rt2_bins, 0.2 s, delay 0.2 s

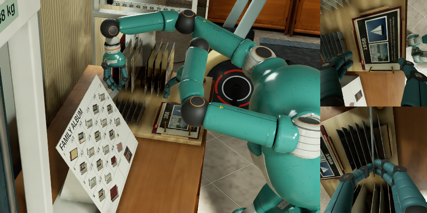R 592 -345 105, -11 12 -99, 88 -45 -15, 0, tips 0 -7 145, 12 7 146, -12 6 146. L 365 -211 123, 16 -17 -97, -86 45 -22, 106, tips 0 67 146, 12 -56 147, -12 -57 147. Base. Camera 691 1389 1104, -13 -84 -53, -99 12 5

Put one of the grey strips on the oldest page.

0 107 137 132 139 142 108 254 128 128 128 128 128 128 128 128 128 134 132 134 115 113 113 107 128 123 127 128 134 128 128 134 128 128 128 128
